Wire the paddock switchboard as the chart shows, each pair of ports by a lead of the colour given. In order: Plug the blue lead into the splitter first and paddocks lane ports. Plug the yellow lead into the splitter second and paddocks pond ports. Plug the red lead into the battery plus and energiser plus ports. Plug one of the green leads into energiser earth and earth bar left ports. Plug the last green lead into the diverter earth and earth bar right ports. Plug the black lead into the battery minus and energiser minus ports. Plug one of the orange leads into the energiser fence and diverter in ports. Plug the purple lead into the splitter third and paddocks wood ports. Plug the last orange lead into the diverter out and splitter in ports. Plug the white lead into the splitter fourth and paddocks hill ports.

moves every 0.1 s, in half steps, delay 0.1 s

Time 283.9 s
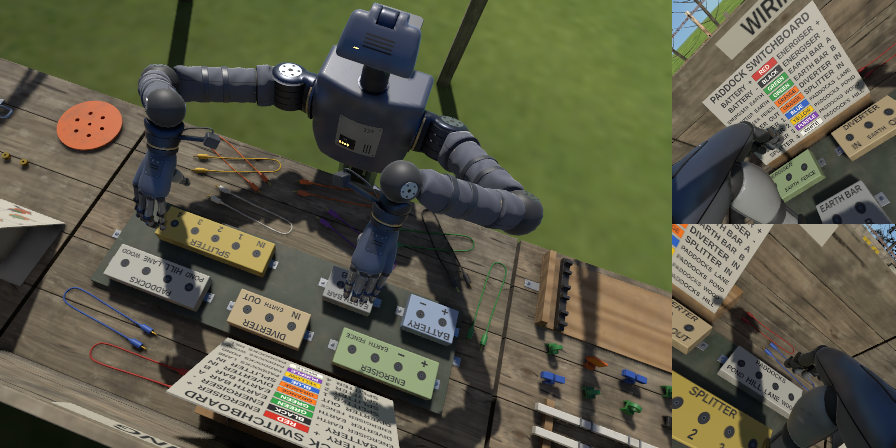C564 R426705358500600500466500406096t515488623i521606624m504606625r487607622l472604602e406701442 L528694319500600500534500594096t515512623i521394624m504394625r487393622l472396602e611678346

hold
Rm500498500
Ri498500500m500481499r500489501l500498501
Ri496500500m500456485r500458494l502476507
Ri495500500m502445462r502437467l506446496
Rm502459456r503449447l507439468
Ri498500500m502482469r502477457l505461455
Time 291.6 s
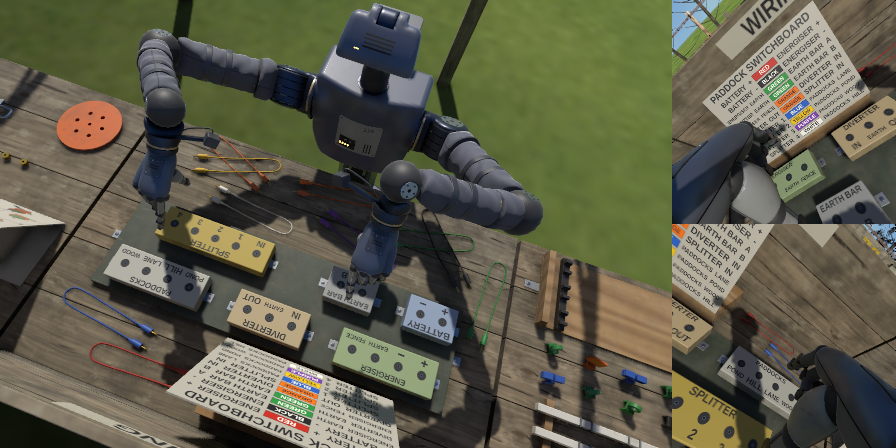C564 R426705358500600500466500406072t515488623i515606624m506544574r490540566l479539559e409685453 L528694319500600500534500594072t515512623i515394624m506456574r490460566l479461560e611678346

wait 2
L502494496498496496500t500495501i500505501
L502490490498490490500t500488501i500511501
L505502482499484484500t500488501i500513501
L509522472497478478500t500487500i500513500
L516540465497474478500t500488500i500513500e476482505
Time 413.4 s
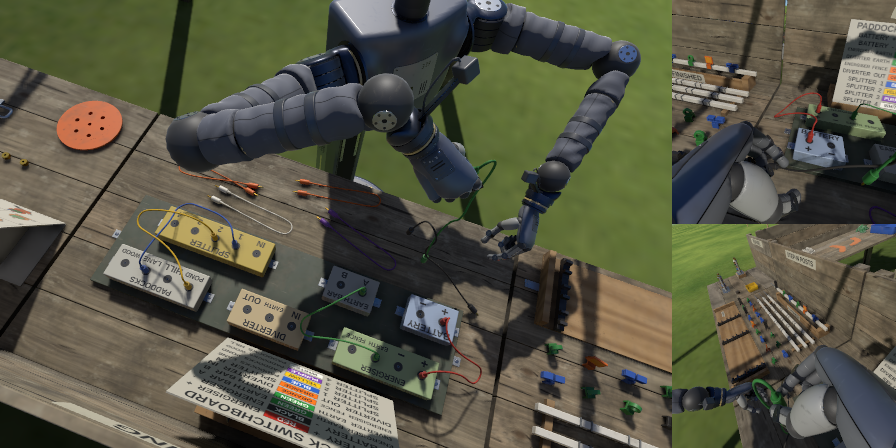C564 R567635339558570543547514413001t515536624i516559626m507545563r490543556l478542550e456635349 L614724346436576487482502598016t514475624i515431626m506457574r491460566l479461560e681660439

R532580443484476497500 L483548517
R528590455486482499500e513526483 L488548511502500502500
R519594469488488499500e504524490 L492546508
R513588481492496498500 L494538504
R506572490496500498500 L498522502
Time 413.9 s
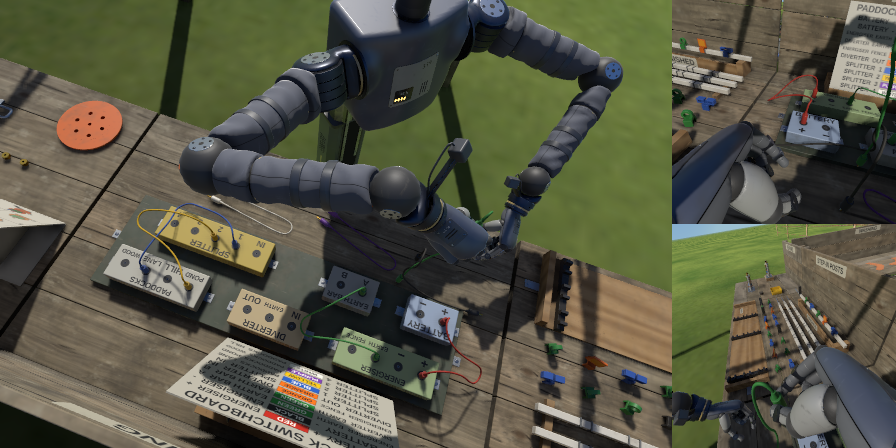C564 R575657325551574545564502424001t515536624i516559626m507545563r490543556l478542550e460643344 L610737349434574488482500598016t514475624i515431626m506457574r491460566l479461560e680673441

R502552498t504520492i503479491 L502508500
R500528500t504513495i502486495m500501499
Rt503511496i502488496
hold
hold
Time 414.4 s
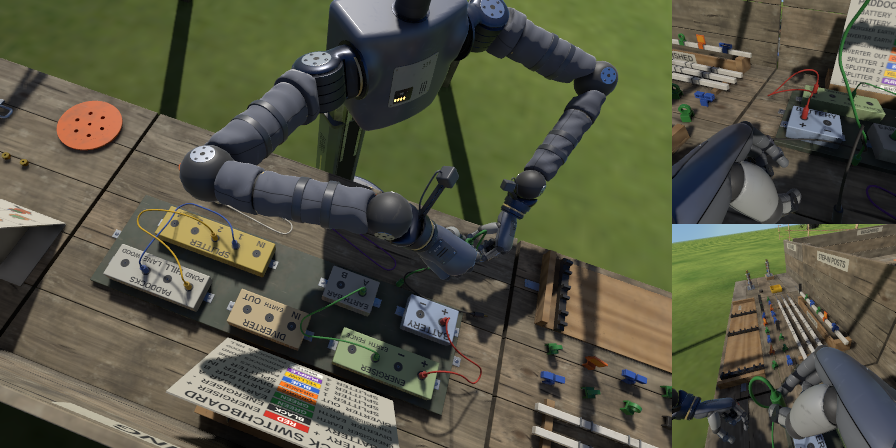C564 R575669323551574544565500424002t517535624i516559626m507545562r490543556l478542550e459648344 L610740349434574488482500598016t514475624i515431626m506457574r491460566l479461560e680675441

hold
hold
hold
hold
R500484500
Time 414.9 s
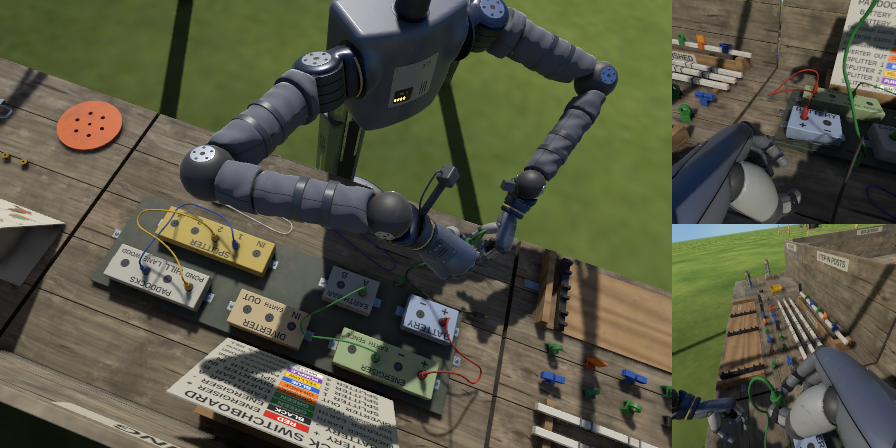C564 R575668323551574544564500424003t517535624i516559626m507546562r490543556l478542550e459648344 L610740350434574488482500598016t514475624i515431626m506457574r491460566l479461560e680675441

R500468500t500512496
R500452502
R500442502
R500438500
R500438500e512474499
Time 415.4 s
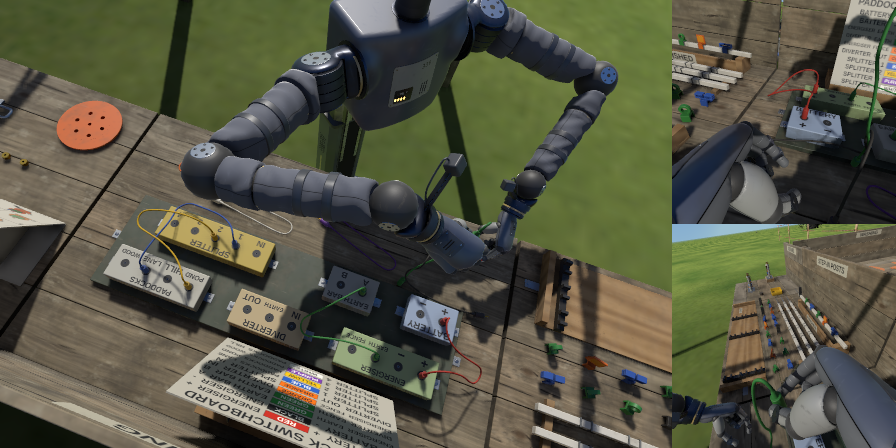C564 R575659323551574544564500423003t516535624i516559626m507546562r490543556l478542550e460645343 L610740350434574488482500598016t514475624i515431626m506457574r491460566l479461560e680675441

R500438500t501513496i502487496e510472500
R500438500t501515495i503485495e512472501
R500442502t501518494i503482494
R500448500t501520493i503480492
R500458500t502522492i504478491
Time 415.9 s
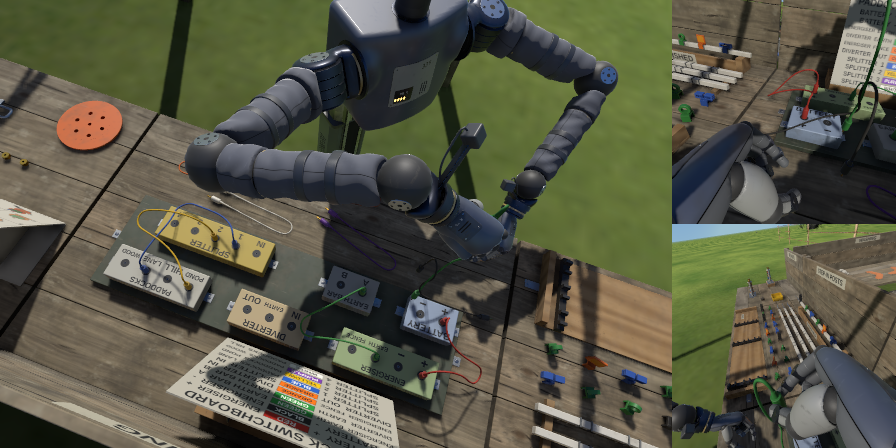C564 R575643323551574544564500423002t516535624i516559626m507546562r490543556l478542550e463638343 L610740350434574488482500598016t514475624i515431626m506457574r491460566l479461560e680675441

R500470500t502523491i504476490
R500484502
Rt508521492i494476489
Rt513519493i496476488
Rt516519493
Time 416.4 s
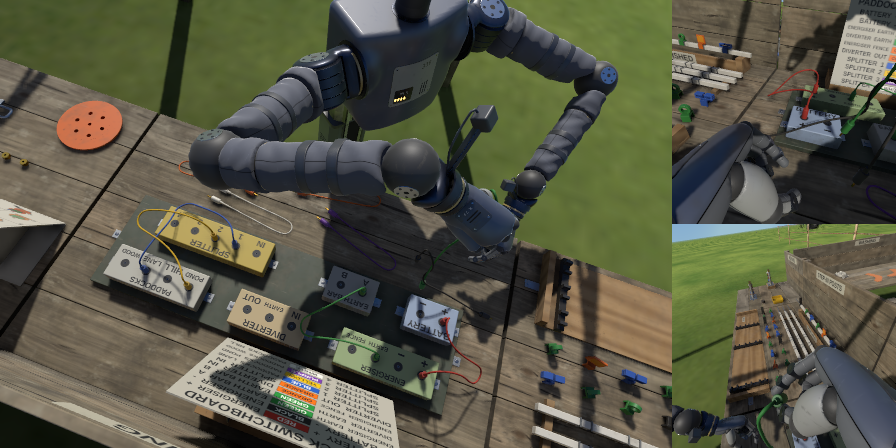C564 R576636323551574544564500423000t507540622i522558626m507546562r490543556l478542550e465636343 L610740350434574488482500598016t514475624i515431626m506457574r491460566l479461560e680675441

Rt516521491i502476489
hold
hold
Rt503524491
hold
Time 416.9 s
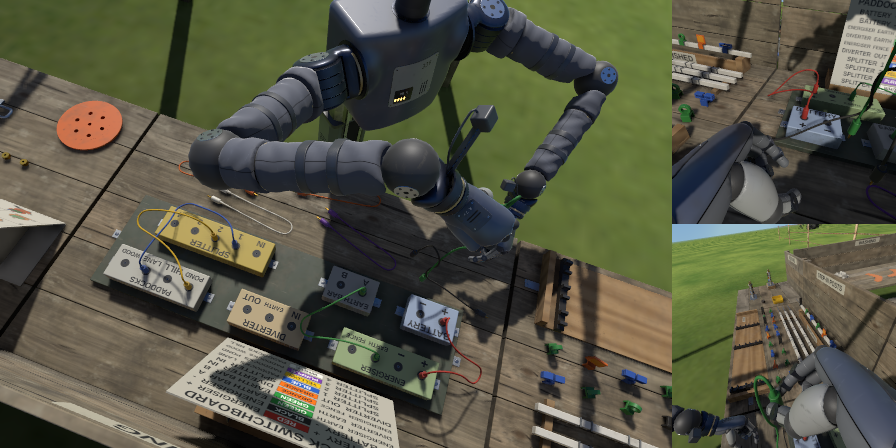C564 R576636323551574544564500424002t520535624i519559626m507546562r490543556l478542550e465636343 L610740350434574488482500598016t514475624i515431626m506457574r491460566l479461560e680675441

hold
hold
hold
Rt500524490
hold
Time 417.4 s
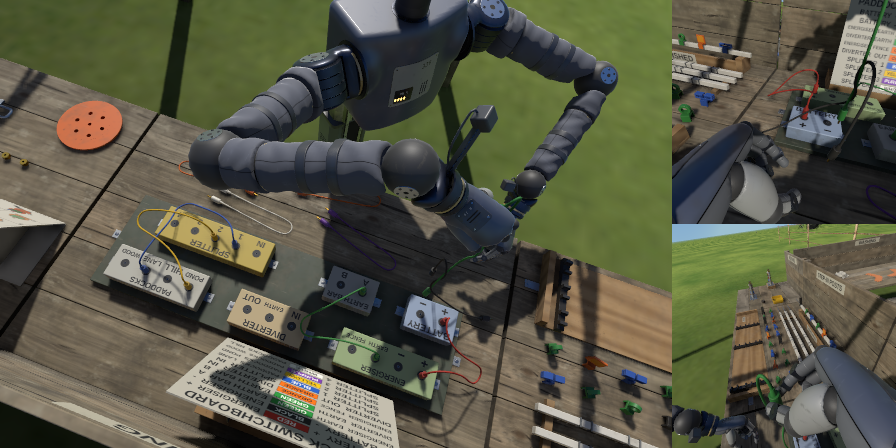C564 R576636323551574544564500424002t520535625i519559626m507546562r490543556l478542550e465636343 L610740350434574488482500598016t514475624i515431626m506457574r491460566l479461560e680675441

hold
hold
hold
hold
hold
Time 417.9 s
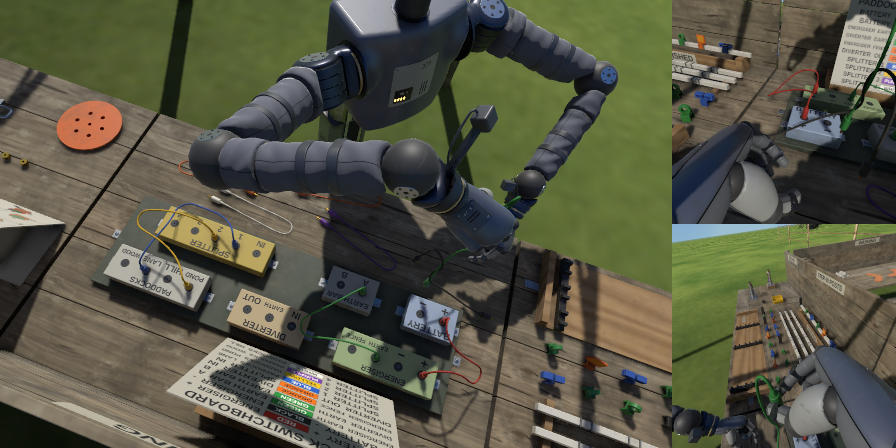C564 R576636323551574544564500424002t519535625i519559626m507546562r490543556l478542550e465636343 L610740350434574488482500598016t514475624i515431626m506457574r491460566l479461560e680675441

hold
hold
hold
hold
hold
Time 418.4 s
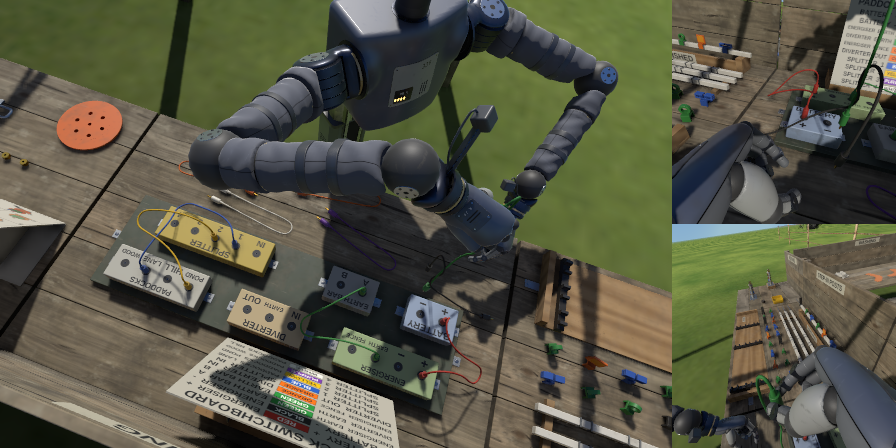C564 R576636323551574544564500424002t519535625i519559626m507546562r490543556l478542550e465636343 L610740350434574488482500598016t514475624i515431626m506457574r491460566l479461560e680675441

Rt500523490
hold
hold
hold
hold
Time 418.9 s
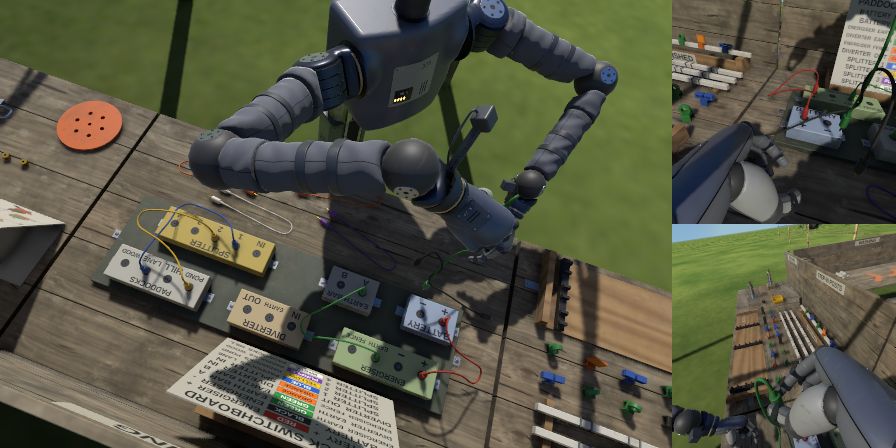C564 R576636323551574544564500424002t518535624i519559626m507546562r490543556l478542550e465636343 L610740350434574488482500598016t514475624i515431626m506457574r491460566l479461560e680675441

hold
hold
hold
hold
hold
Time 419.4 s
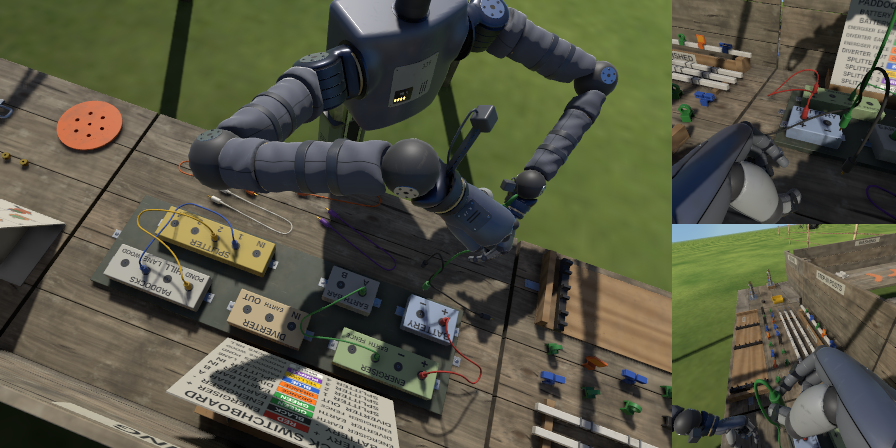C564 R576636323551574544564500424002t517535624i519559626m507546562r490543556l478542550e465636343 L610740350434574488482500598016t514475624i515431626m506457574r491460566l479461560e680675441

hold
hold
hold
hold
hold
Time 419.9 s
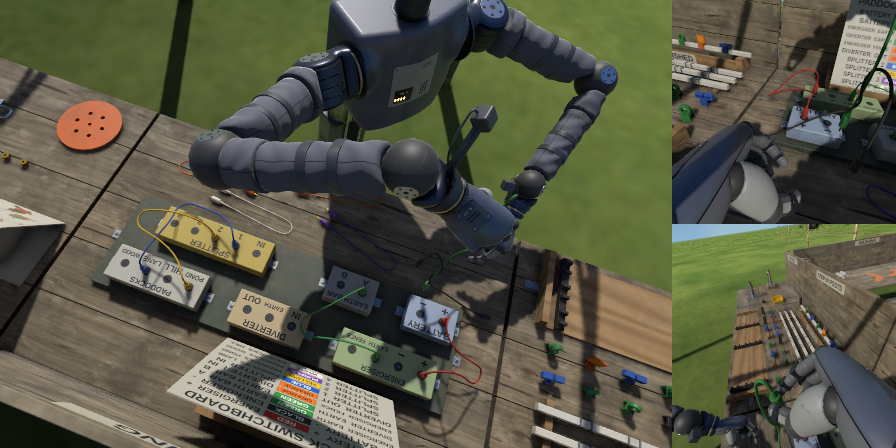C564 R576636323551574544564500424002t517535624i519559626m507546562r490543556l478542550e465636343 L610740350434574488482500598016t514475624i515431626m506457574r491460566l479461560e680675441

hold
hold
hold
hold
hold
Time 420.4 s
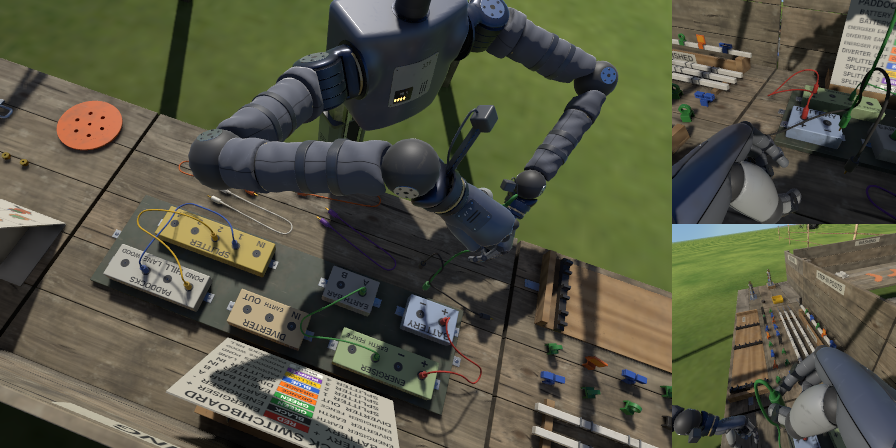C564 R576636323551574544564500424002t517535624i519559626m507546562r490543556l478542550e465636343 L610740350434574488482500598016t514475624i515431626m506457574r491460566l479461560e680675441

hold
hold
Rt504523491
hold
hold
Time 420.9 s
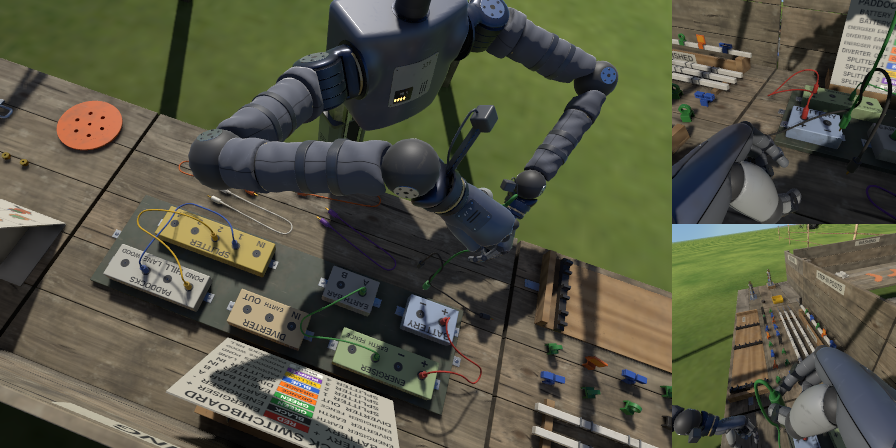C564 R576636323551574544564500424002t517535624i519559626m507546562r490543556l478542550e465636343 L610740350434574488482500598016t514475624i515431626m506457574r491460566l479461560e680675441

hold
hold
hold
hold
L476498495
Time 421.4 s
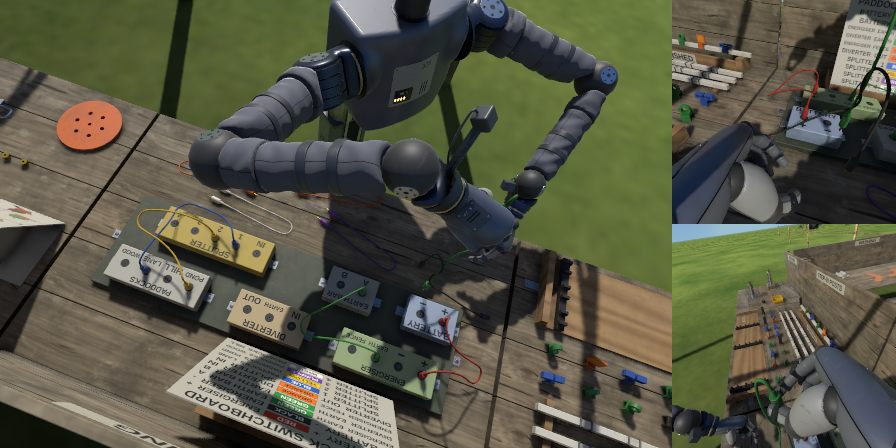C564 R576636323551574544564500424002t518535624i519559626m507546562r490543556l478542550e465636343 L610740350434574488482500598016t514475624i515431626m506457574r491460566l479461560e680675441

L451498486
L429498479502500498500
L419498477502500496500e468538451
L427502479
L445506484500500498500
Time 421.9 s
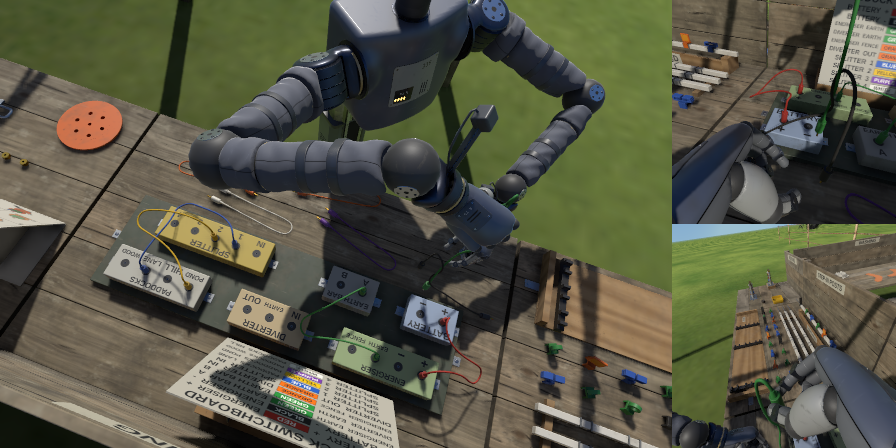C564 R576636323551574544564500424002t518535624i519559626m507546562r490543556l478542550e465636343 L594740345435576489483499598016t514475624i515431626m506457574r491460566l479461560e675683434

L470506493502500498500
L490500500
hold
hold
L486506495
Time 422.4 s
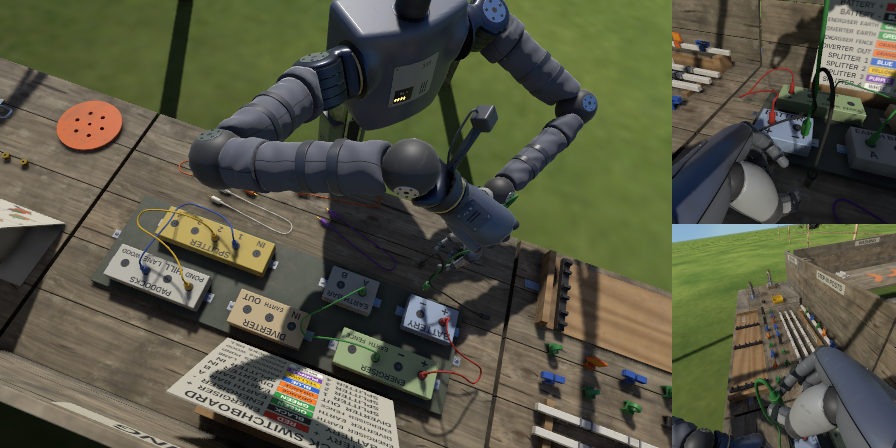C564 R576636323551574544564500424002t518535624i519559626m507546562r490543556l478542550e465636343 L589741344436576490482498598016t514475624i515431626m506457574r491460566l479461560e671687429

L472510493498500498500
L470514493
L476516495
L480520495
L482522497
